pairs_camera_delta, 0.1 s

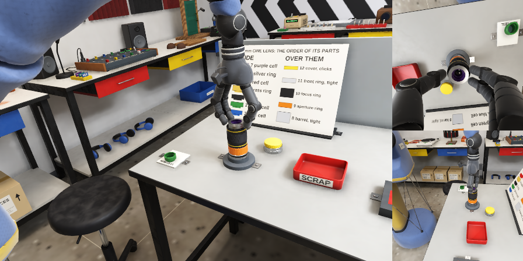R 117 -33 792, 11 90 43, -67 -25 70, 49, tips 0 -37 176, 15 35 178, -15 35 178. Camera 468, -12 -90 -43

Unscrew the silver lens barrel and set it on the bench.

position x=-1 y=+0 z=+0 rotation rx=+2.3 ry=+21.5 rz=+10.3 grip=+1 thumb thumb_x=+0 thumb_y=+0 thumb_z=+1 index index_x=+0 index_y=+0 index_z=+0 middle middle_x=+0 middle_y=+0 middle_z=+0
